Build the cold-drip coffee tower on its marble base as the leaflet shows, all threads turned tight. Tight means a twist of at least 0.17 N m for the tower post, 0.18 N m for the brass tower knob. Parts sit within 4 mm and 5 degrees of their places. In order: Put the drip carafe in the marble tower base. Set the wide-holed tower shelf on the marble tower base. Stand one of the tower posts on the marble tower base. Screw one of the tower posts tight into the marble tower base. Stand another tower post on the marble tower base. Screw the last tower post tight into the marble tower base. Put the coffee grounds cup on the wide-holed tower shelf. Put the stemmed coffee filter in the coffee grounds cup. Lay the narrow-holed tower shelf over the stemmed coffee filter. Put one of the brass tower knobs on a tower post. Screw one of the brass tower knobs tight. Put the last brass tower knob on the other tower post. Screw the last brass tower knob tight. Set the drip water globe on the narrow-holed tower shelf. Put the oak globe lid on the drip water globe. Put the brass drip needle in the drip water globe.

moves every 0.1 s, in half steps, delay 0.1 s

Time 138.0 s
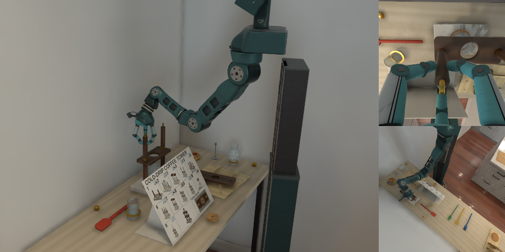C519 R452692738500600501572500570023t500480651i517510651m482510652e514649710

R500498500500480500500t500502500i496498499m505497498
R500500500500542500500t500514493i481489489m519489488
R500500500500590500500t500520488i473485482m527485481
R500498500500612500500t500513493i483490490m519489488
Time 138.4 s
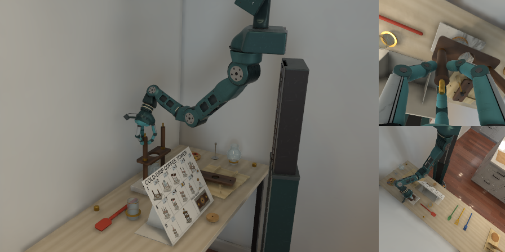C519 R453692738500600500571500570019t500482651i515508651m484509651e516651708

R500498500500616500500t500514493i482490489m521488487
R499498498500616500500t500517490i478487485m525486483
R499498498501608502500t500520488i475485481m528484479
R497496499501570502500i475485482m528484480
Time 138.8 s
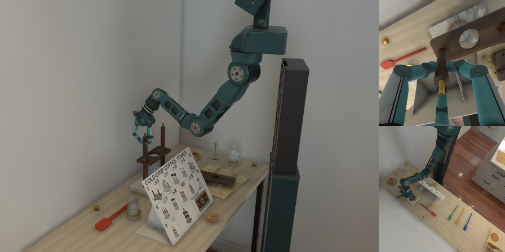C519 R453692738500600500600500496018t500483651i514508650m485509651e521658700

Rt500520488i474485481m528483479
Rt500521488i473484480m529483478
Rt500521487m530482477
Rt500516491i478488486m523486484
Rt500506497i492495496m509495496
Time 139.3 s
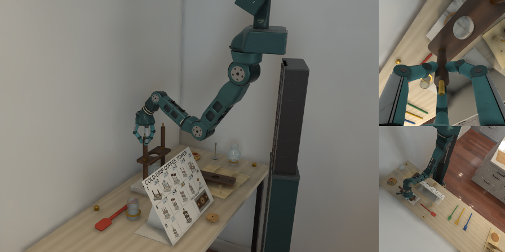C519 R453692738500600500597500475018t500483650i514508650m485509651e521659698

R497496499500490500500t500499500i501500500m499500500
R497498499500452500500t500499500
R500498500499410498500t500498500i501501500m499501500
R500500500499388498500t500498500m498501500
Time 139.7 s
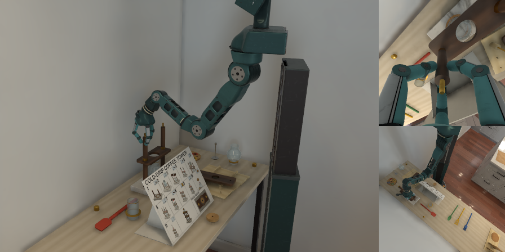C519 R453692738500600500600500506023t500481651i517510651m483510652e520657701

R499500503500384500500t500501499i498499499m501500499
R500500500498384501500
R500498500498392501500t500499502i500500501m501500501
R500498500498432501500t500500501i497498499m504498498
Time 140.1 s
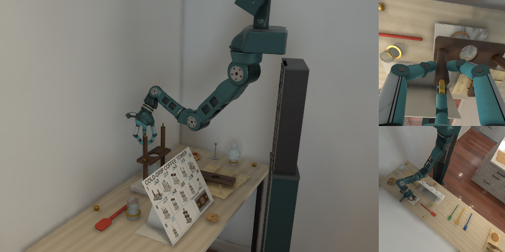C519 R453692738500600500565500576023t500480651i517510651m482510651e514649710

R500500500500480500500t500512495i483490491m518490490
R500502500500542500500t500523487i471483479m530483478
R500500500500588500500t500522487i471483478m530483478
R499498498500612500500t500520489i474485481m528484481
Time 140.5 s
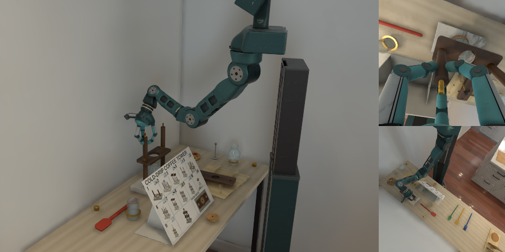C519 R453692738500600500578500562018t500482650i514508650m485509650e516651708

R499498498500616500500t500522486i471484477m530483477
R499498498501616502500t500523486i470483476m531482476
R499498498503608501500t500518490i476486483m524486483
R497498499503570501500t500506498i491495496m509495496
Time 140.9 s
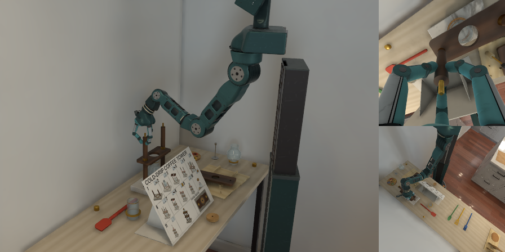C519 R453692738500600500599500487018t500483650i514508650m485509650e521658700

R497498499500518500500t500499500i501500500m499500500
R497498499500458500500t500498500
R498500501500412500500t500498500i501500500m499501500
R498500501500388500500t500498500i501500500m498501500
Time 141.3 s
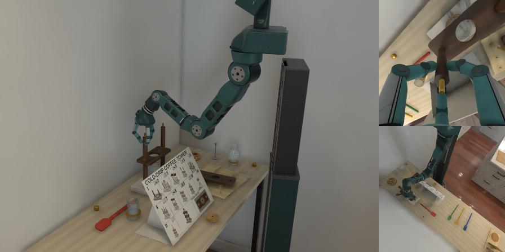C519 R453692738500600500600500505023t500480651i517510651m483510651e520657701

R500500500500384500500t500501500i498499499m501499500
R500500500500384500500t500503500i497498499
R500500500498392501500t500499502i502501501m500500501
R498498501498430501500t500497501i501501501m499501501
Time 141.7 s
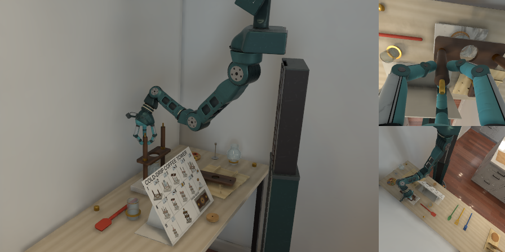C519 R453692738500600500565500576023t500481651i517510651m483510652e514649710

R500498500500482500500t500508496i488493494m513493494
R500500500502542499500t500520489i474485483m526485483
R500500500500588500500t500526484i468481474m533481473
R500498500500612500500t500519490i475485482m527484481
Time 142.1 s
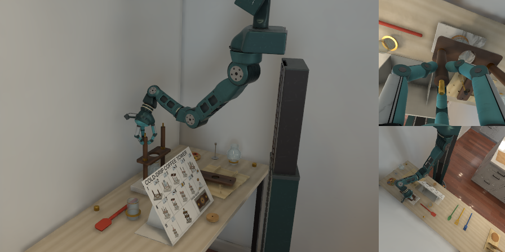C519 R452692738500600500578500563018t500483650i514508650m484509651e516651708

R500498500500616500500t500516491i477487484m525486483
R499498498500616500500t500519489i474485481m528484480
R499498498501608502500t500516492i478488486m523487485
R499498498501570502500t500505498i492496496m508495496
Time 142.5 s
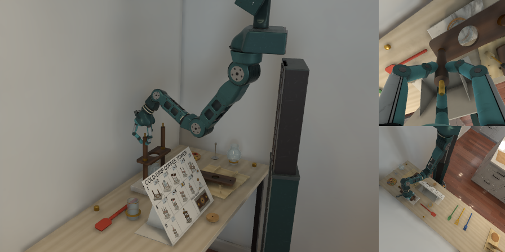C519 R453692738500600500599500487018t500483650i514508650m484509651e520658700

R499496498503520501500t500499500i501500500m499500500
R499498498502458499500t500499500
R499500498499410498500t500498500i501501500m499501500
R500500500499388498500m499501500
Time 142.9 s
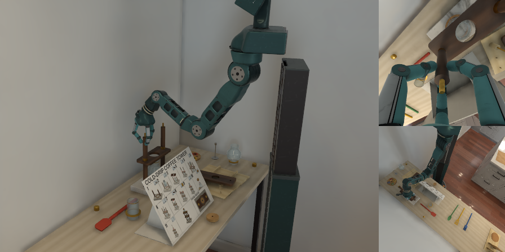C519 R453692738500600501600500506023t500481650i517510651m483510651e520657701

R499500503498384501500t500502499i498499499m501499500
R498500501498384501500i497498499
R500498500498392501500t500496502i500500501m500500501
R500498500500432500500t500500501i496498499m505497498
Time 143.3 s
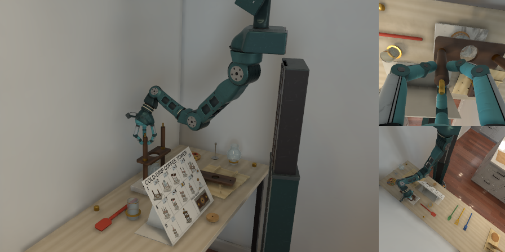C519 R453692738500600500565500576023t500480650i516509651m482510652e514649710

R500500500500482500500t500512495i482490490m519489489
R500500500500542500500t500524487i470483478m531482477
R500500500500588500500t500522487i471483478m530483477
R499498498500612500500t500519489i474485481m528484480
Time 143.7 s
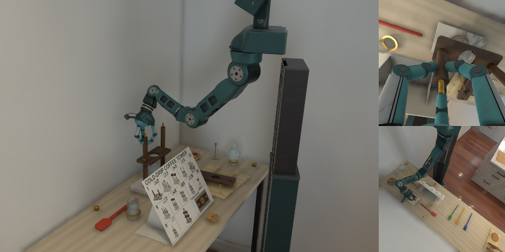C519 R453692738500600500578500563017t500483650i514508650m485509651e515651708

R499498498501616502500t500521488i472484479m530483478
R499498498501616502500t500523487i470483476m532482475
R499498498501608502500
R497498499503570501500
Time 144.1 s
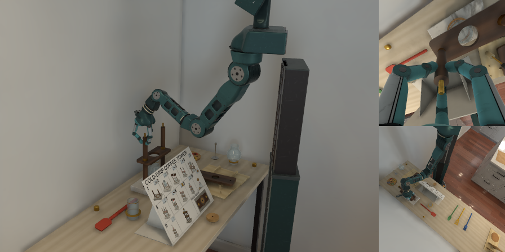C519 R453692738500600500599500487017t500483650i514508650m485509651e520658700

R497496499503528501500
hold
R497496499500500500500
hold
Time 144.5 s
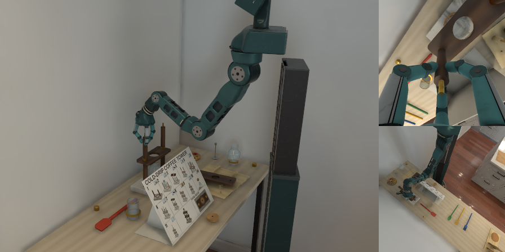C519 R453692738500600500597500474017t500483650i514508650m485509651e521659698

hold
R497496499500498500500t500517491i476487483m525486483
R497498499500490500500t500506497i491495495m509495495
R497498499500452500500t500499500i501500500m499500500
R499498498500410500500t500499500
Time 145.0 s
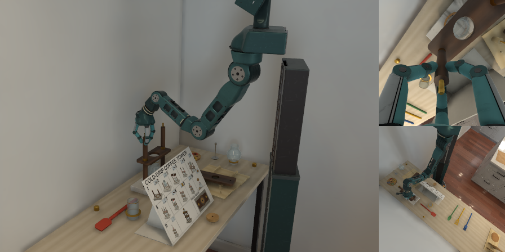C519 R453692738500600500599500486020t500482650i515509651m484509651e520658700

R499498498500386500500t500499500i501501500m499501500
R498500501500384500500t500501500i498499500m501500500
R498500501500384500500i498499499
R500500500498392501500t500498502i502501501m498501501
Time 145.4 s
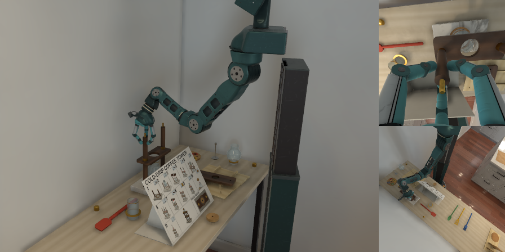C519 R452692738500600501578500562022t500481651i516509651m483510651e516651708

R500498500498432501500t500501500i496497498m505497498
R500498500500482500500t500513494i481489489m519489489
R500500500500542500500t500524486i469482478m531482478
R500500500500588500500i470483477m530482477
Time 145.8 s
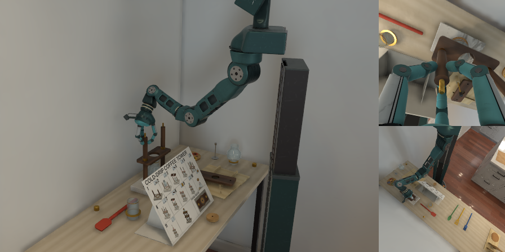C519 R452692738500600500565500576018t500483650i514508650m484509651e514649710

R500498500500612500500t500516492i477487485m524486485
R500498500500616500500t500516491i477487484m524486483
R500498500500616500500t500519489i473485481m528484480
R499498498501608502500t500516491i478487485m523487485
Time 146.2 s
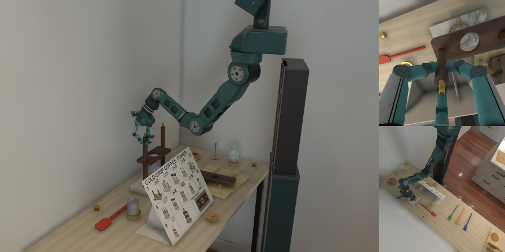C519 R453692738500600500600500505018t500483650i514508650m484509651e520657702

R499498498503568501500t500506498i492495496m508495496
R499498498501518502500t500499500i501500500m499500500
R499498498500458500500t500499500
R500500500499412498500t500498500i501501500m499501500
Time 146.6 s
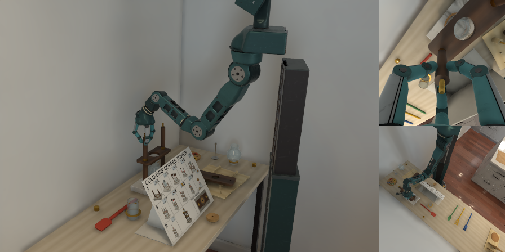C519 R453692738500600500599500487022t500481651i516509651m483510651e521658700

R500500500499388498500t500498500m498501500
R500500500500384500500t500501499i498499499m501500499
R498500501498384501500
R498500501498392501500t500499502i502501501m500500501
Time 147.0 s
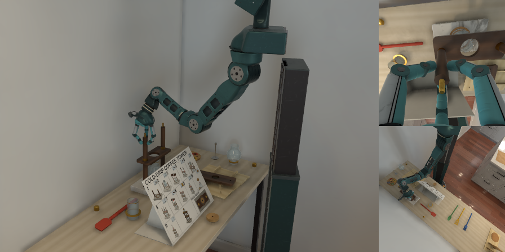C519 R453692738500600500578500562023t500481650i516509651m483510651e516651708

R500498500498432501500t500495502m501499501
R500498500500482500500t500506498i489494495m510494495
R500500500500542500500t500520490i474485484m525486484
R500500500500588500500t500528484i466480474m533481474
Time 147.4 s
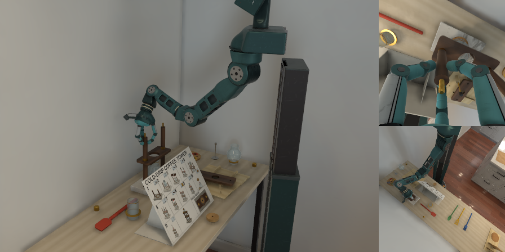C519 R452692738500600500565500576019t500482650i514508651m484509651e514649710

R500498500500612500500t500520489i474485481m527484481
R499498498502616499500t500518490i475485482m526485482
R499498498503616501500t500521488i472484479m529483479
R499498498501608502500t500517491i476487484m524486484
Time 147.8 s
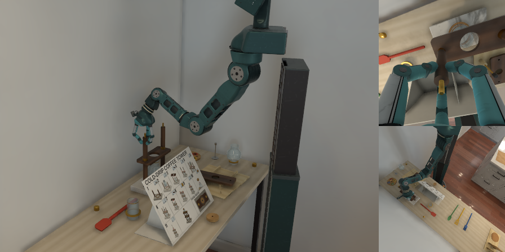C519 R453692738501600500600499506018t500483650i514508650m484509651e520657702

R499498498501568502500t500506498i491495496m509495496
R497498499500520500500t500499500i501500500m499500500
R497498499502458499500t500499500
R499500498502412499500t500498499i501500499m499501499
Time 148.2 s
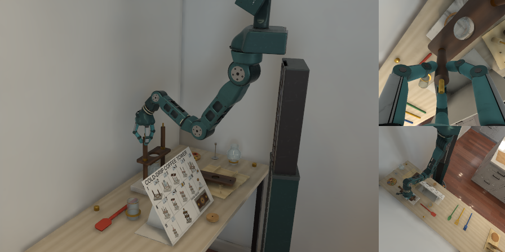C519 R453692738500600500599500487022t500481651i516509651m483510651e520658700

R500500500500388500500t500498499i501500499m498501499
R499500503498384501500t500501500i498499499m501500500
R498500501498384501500t500497502i503501501m498501502
R500500500500390500500t500501500i495497498m504497499
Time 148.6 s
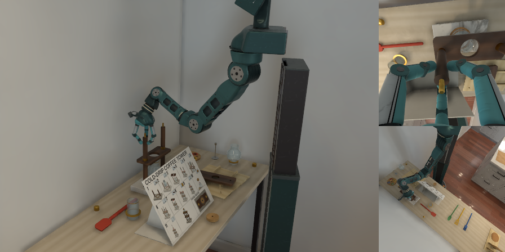C519 R453692738500600500578500563024t500480651i517510651m482510651e516651708

R500498500500430500500t500512494i482490490m518490490
Rt500525486i469482478m531482478
Rt500525486i469482476m532482476
R499498498500500500500
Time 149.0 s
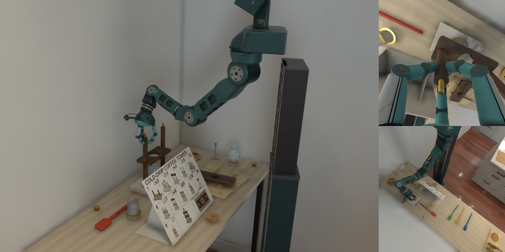C519 R453692738500600500555500584017t500482650i514508650m485509650e512647711

hold
Rt500523486
R499498498500504500500
R499498498500528500500
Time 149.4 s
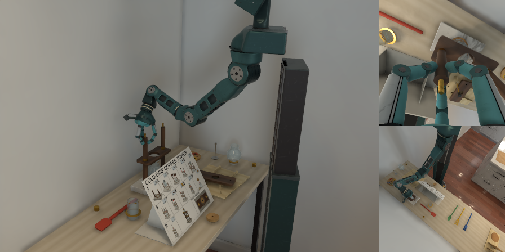C519 R453692738500600500555500583017t500483650i514508650m485509650e512647711

R499498498500554500500
R499498498500568500500
R499498498500568500500
R499498498501552502500
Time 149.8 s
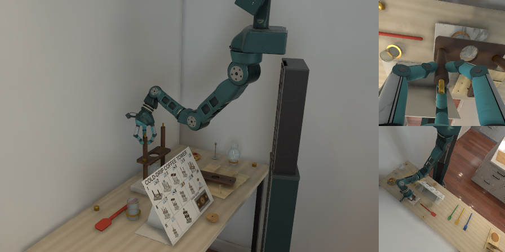C519 R453692738500600500584500554017t500483650i514508650m485509650e517652707

R499496498501536502500
R499500498500498500500
R499500498
hold
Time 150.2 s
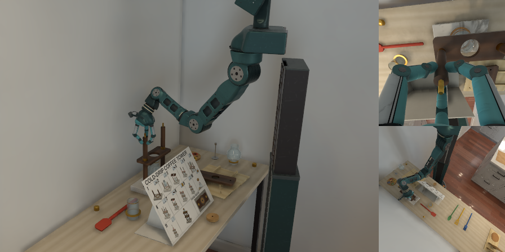C519 R453692738500600500587500548017t500483650i513508650m485509650e517653706

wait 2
Rt500521489i472485480m529484479
Rt500510495i486493492m514492492
Rt500499500i499500500m500500501
Ri501500500m499500500
Rt500499500i501501500m499500500
Rt500498499i501501499m499501499
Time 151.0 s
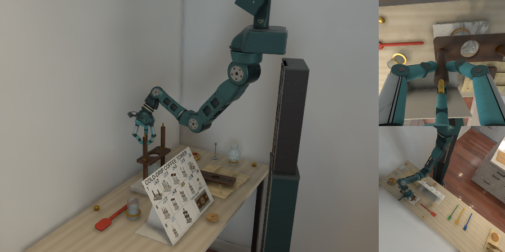C519 R452692738500600500588500548022t500481650i516509651m482510651e517653706

hold
Rt500499500
Rt500501501
R500482500t500501500
R500460500
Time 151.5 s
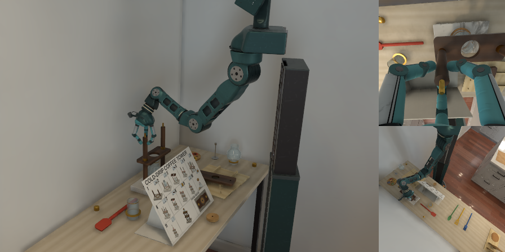C519 R453692738500600500588500548024t500480650i517510650m482511650e517653706

R500436500t500492501i509505501m493504501
R500422500t500484502i515509502m487508501
R500420489501498502500t500479502i519511502m482510501
R498432473504494505500t500480501i518510501m483510501
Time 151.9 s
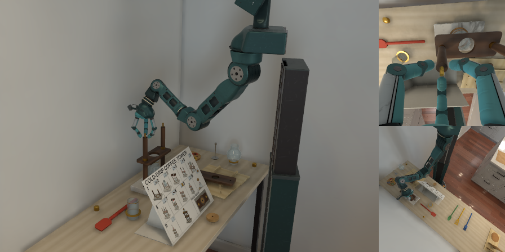C519 R452679738499600500588501548045t500469651i527515651m473515651e514650709

R494452446507486512500t500487501i512507501m488507501
R493472421509478518500t500493501
R491498405510474520500
R492520400509470518500
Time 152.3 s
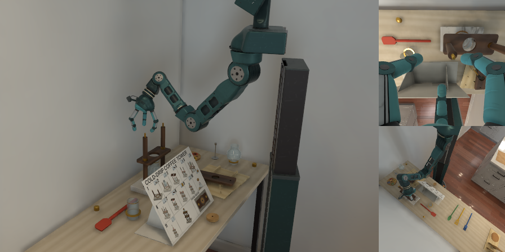C519 R451670726489599505581506558078t500453653i541524652m459524653e516655701

R491542405508470516500
R491558414508468514500
R492572422506468510500
R492582428505470509500
